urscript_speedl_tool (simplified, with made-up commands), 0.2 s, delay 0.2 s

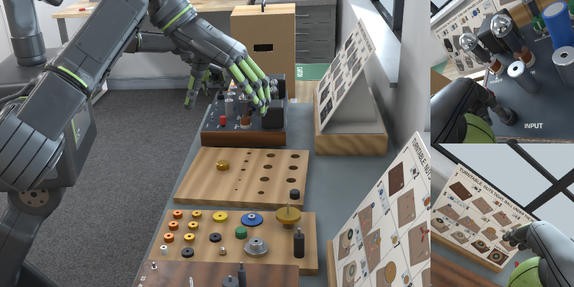R -4 282 749, 0 100 0, 97 0 -23, 96, tips 15 -12 123, 21 106 124, 4 106 125, -13 107 122, -28 104 102. L -48 637 1822, 3 100 -1, -94 2 -34, 21, tips 15 -22 124, 15 -71 125, 6 -45 72, -10 -40 65, -21 -39 59. Base. Camera 735, -3 42 91, 100 7 0

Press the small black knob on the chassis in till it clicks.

right: speedl(in_tool([0.003, 0.000, 0.000, 0.00, 0.00, 0.00]), a=5)
right: rq_move(0)
right: set_thumb([0.000, 0.000, 0.000])
right: set_index([0.000, 0.000, 0.000])
right: set_middle([0.000, 0.000, 0.000])
right: set_ring([0.000, 0.000, 0.000])
right: set_little([0.000, 0.000, 0.000])
left: speedl(in_tool([-0.002, 0.000, -0.021, 0.00, 0.00, 0.00]), a=5)
left: rq_move(202)
left: set_thumb([0.000, 0.000, 0.000])
left: set_index([0.005, 0.003, -0.002])
left: set_middle([0.000, 0.006, 0.002])
left: set_ring([0.000, 0.000, 0.000])
left: set_little([0.000, 0.000, 0.000])
set_base([0.000, 0.000, 0.00])
